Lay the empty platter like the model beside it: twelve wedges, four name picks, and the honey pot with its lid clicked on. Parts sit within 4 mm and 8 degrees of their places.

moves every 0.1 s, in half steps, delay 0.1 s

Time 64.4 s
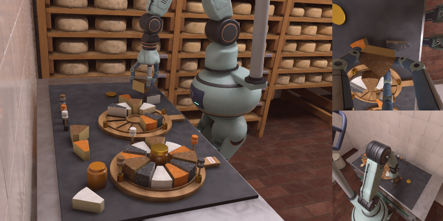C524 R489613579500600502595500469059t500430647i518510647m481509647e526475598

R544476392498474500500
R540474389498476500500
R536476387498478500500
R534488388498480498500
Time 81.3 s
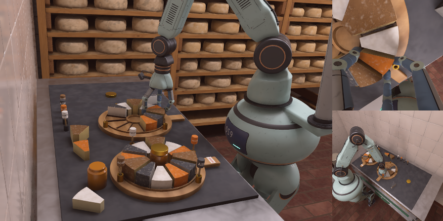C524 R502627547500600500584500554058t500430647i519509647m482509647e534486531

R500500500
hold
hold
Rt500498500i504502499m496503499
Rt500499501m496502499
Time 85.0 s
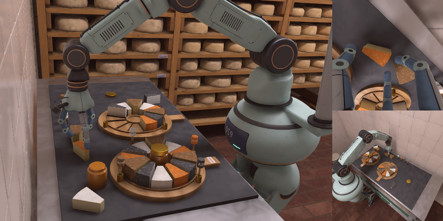C524 R440624478500600500452500588074t500418646i523513647m477513646e511516496

R502500500
R502504500
R504518501
R506534501
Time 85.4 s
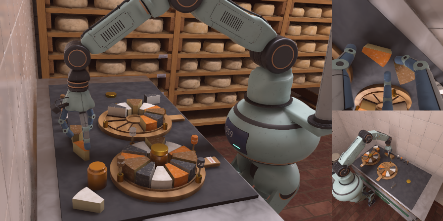C524 R440624478500600500453500588074t500418646i523513647m477513646e511516496

R504538501
R500530500
R500516500
hold
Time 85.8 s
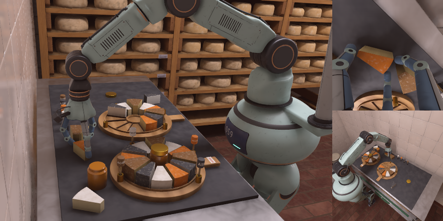C524 R441632478500600500453500588074t500418646i523513647m477513646e510520495

hold
Rt500504500i495497500m505497500
R500500500500498500500
Rt500505500
Rt500507501
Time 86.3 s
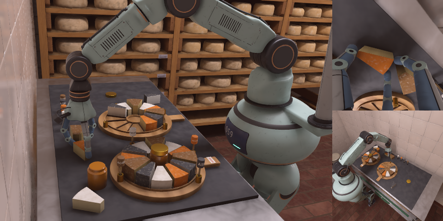C524 R441632478500600500452500588068t500421646i520511647m480511647e510520495

Rt500508501
Rt500508500
hold
Rt500507499i499498499
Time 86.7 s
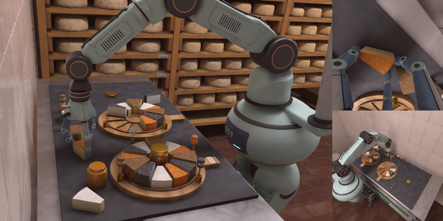C524 R441632478500600500452500588061t500428647i518511647m482511647e510520495

Rt500509500m501498500
Rt500509501i498496498m501497500
Rt500508502i498494497m501495499
Rt500506504i498493498m501494499
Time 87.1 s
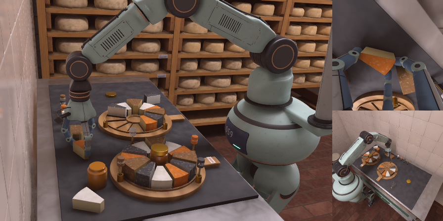C524 R441631478500600500452500588059t500432645i518512647m482512647e510520495

R500496500
R500470502498498500500
R503442509498490500500
R508424536500470500500
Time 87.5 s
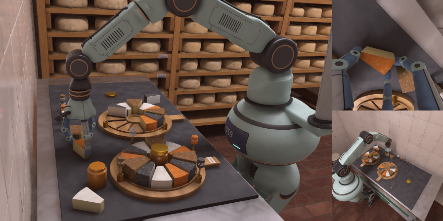C524 R441629478500600500451500587059t500431648i518511646m482511647e510518496

R517420566500450500500
R524442592500436500500
R529472609500426500500
R530488615500420498500
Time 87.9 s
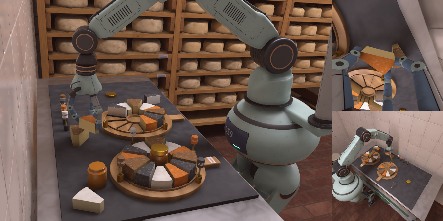C524 R444614491499600499425500566059t500431648i518511646m482511647e516505503

R530490617500420498500
R530490615502426500500
R529494611502436500500
R523512587500456498500
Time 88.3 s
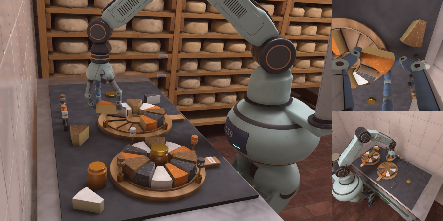C524 R451612517499600499401499514059t500431648i518511646m482511647e520498515

R516530558500474498500
R508524526502488500500
R503508509
hold
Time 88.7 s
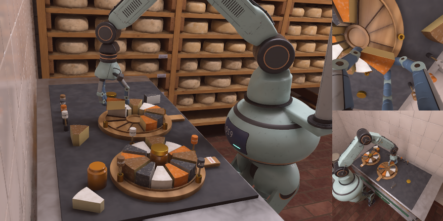C524 R454616530500600499400499490059t500431648i518511646m482511647e520498522

hold
R500526500504502499500
R500550500508502499500
R500552498
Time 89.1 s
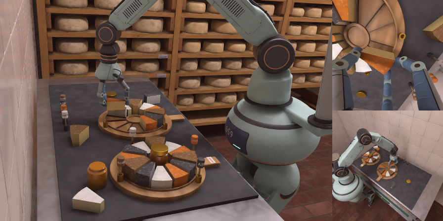C524 R454618531500600501400500491059t500431648i518511646m482511647e519499521

R500542498
R502526500
R502512500
hold
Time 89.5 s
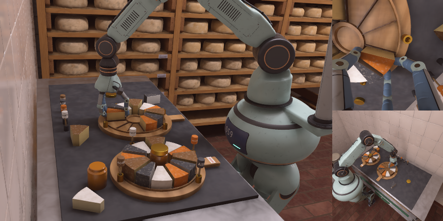C524 R454627531500600503400500491059t500431648i518511646m482511647e516504521

hold
R502502500t500495499i504502499m495503500
Rt500493499m496503499
R500502500t500492498i504502499m496502499
Rt500494499i505503500m498501500
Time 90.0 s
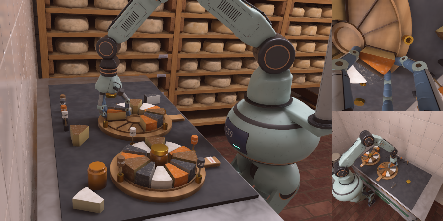C524 R455627531500600503400500491065t500427647i520512645m479512647e516504521

Rt500496499i503501501
Rt500497500i501500501
Rt500497500
Rt500497500
hold
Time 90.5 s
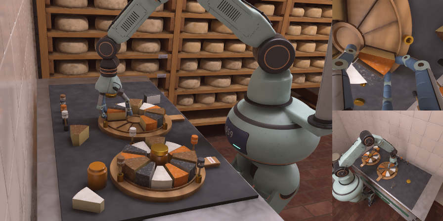C524 R455628531500600503400500491075t500417646i523513646m477513647e515504521

hold
Rt500501500
hold
R500496498
R495470493500504500500
R490446486500514502500
R478454466499544508500
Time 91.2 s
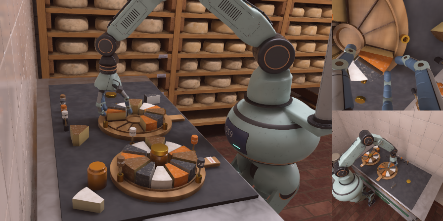C524 R454623530499600503400499494074t500418646i523513646m477513647e516503521

R465478447496576511500
R463492443494590513500
R467498447492592513500
R468498452487592514500
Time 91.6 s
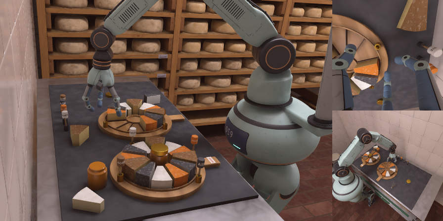C524 R447618519492600502412492548074t500418646i523513646m477513647e518501516

R468498454485592514500
R466498449485592514500
R467500447484588511500
R469510448486570510500
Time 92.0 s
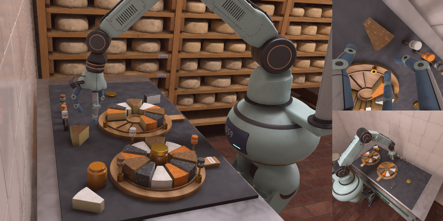C524 R440618508484599500464494593074t500418646i523513646m477513647e517502511

R473522457489548506500
R484518475493524503500
R495506493498508502500
R500500500
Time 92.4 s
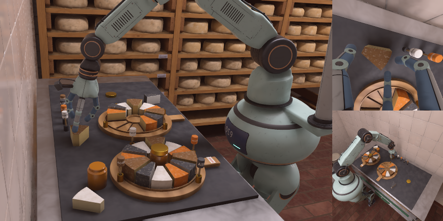C524 R435621500480598499494500600074t500418646i523513646m477513647e515506507

hold
R500504500
R502520500500500502500
R502536500
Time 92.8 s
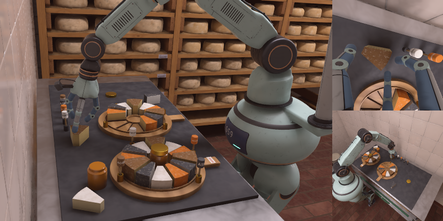C524 R435622500479598499494500600074t500418646i523513646m477513647e515506507

R502538500
R500530500
R500518500
hold
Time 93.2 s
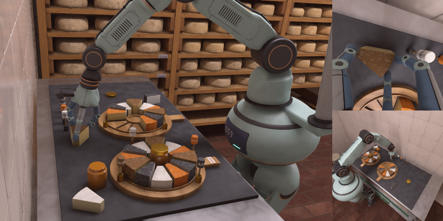C524 R435629500479598499494500600074t500418646i523513646m477513647e512510507

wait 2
Rt500505500i495497501m505497500
hold
Rt500506500
Rt500508501
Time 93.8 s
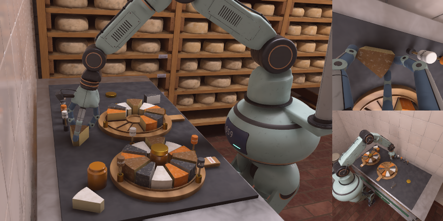C524 R435629500479598499494500600067t500422646i520512647m480511647e512511507

Rt500509501
Rt500510500i499500499
Rt500510500i498499498
Rt500511500i498497498m501497499
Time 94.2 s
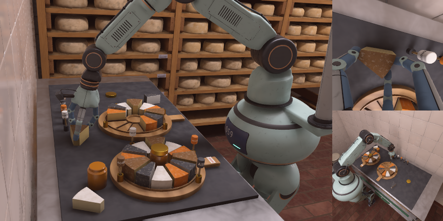C524 R435629500479598499494500600061t500429646i519512647m482512647e512511507

Rt500510501i498495497m501495498
Rt500508503i498492498m501492498
Rt500506503i497490498m501490497
hold
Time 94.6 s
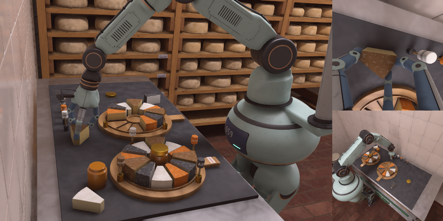C524 R435629500479598499494500600059t500432646i518512646m482512647e512511507

R502496500
R506474503500492500500
R511454508502482498500
R522454516505456495500
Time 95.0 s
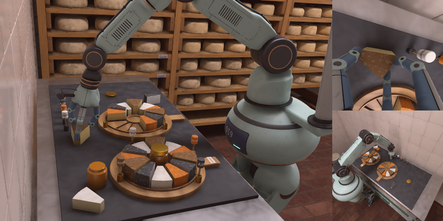C524 R436627501479598498492500600059t500430647i517510646m481509646e513509507

R531466522508430489500
R532476524506418489500
R529480521504414491500
R527482521503412492500
